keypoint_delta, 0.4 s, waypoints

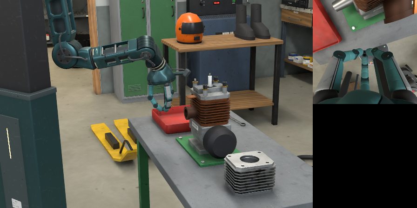R 14 513 1607, 8 100 2, -57 6 -82, 8, tips 0 -14 151, 10 6 152, -10 6 152. Base. Camera 664, -1 30 95, 100 3 0

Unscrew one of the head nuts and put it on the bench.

R484586506487502489493500504t500508496i485492491m514492491 B500500500
